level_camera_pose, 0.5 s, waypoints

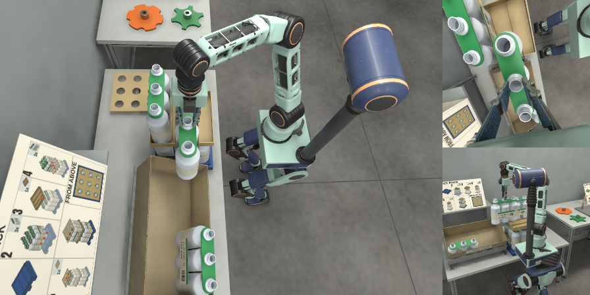R -43 756 431, -6 100 -1, 100 6 6, 31. Base. Camera 1941, 8 91 41, 100 -9 0
R489689358494600499600506506031 B500500500

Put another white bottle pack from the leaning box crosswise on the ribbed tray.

R483691397501600500600499506000
